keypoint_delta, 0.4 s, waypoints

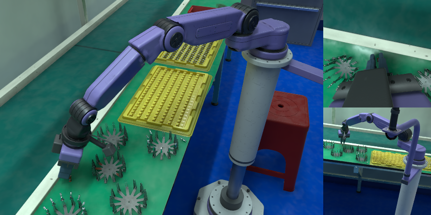R -258 632 519, -37 93 -2, -6 0 100, 13. Camera 673, 0 62 78, 100 0 0

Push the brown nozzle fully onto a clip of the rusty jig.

R501519499
